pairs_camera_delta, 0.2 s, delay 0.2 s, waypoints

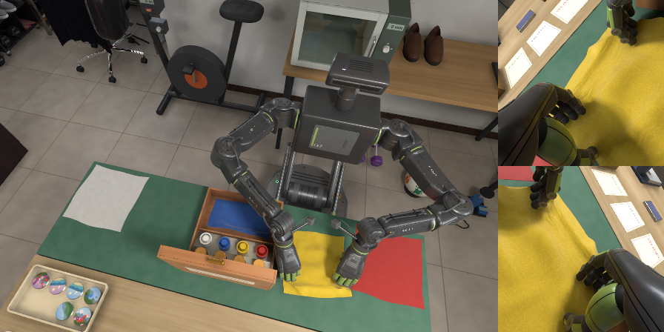R 140 350 1067, -6 45 89, 36 85 -40, 49, tips 15 15 124, 21 79 125, 4 79 125, -13 80 122, -27 82 109. L 322 364 1061, 3 44 90, 46 -80 38, 49, tips 15 -15 124, 21 -79 125, 4 -79 125, -13 -80 122, -27 -82 109. Base. Camera 1864, 1 -54 -84

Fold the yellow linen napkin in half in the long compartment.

R: position x=+0 y=-3 z=+5 rotation rx=+0.2 ry=+0.0 rz=+0.0 grip=+1 thumb thumb_x=+0 thumb_y=+0 thumb_z=+0 index index_x=+0 index_y=+0 index_z=+0 middle middle_x=+0 middle_y=+0 middle_z=+0 ring ring_x=+0 ring_y=+0 ring_z=+0 little little_x=+0 little_y=+0 little_z=+0 | L: position x=+0 y=-3 z=+4 rotation rx=-0.1 ry=-0.2 rz=+0.0 grip=+1 thumb thumb_x=+0 thumb_y=+0 thumb_z=+0 index index_x=+0 index_y=-1 index_z=+0 middle middle_x=+0 middle_y=+0 middle_z=+0 ring ring_x=+0 ring_y=+0 ring_z=+0 little little_x=+0 little_y=+0 little_z=+0 | base forward=+0 left=+0 turn_left=+0.0
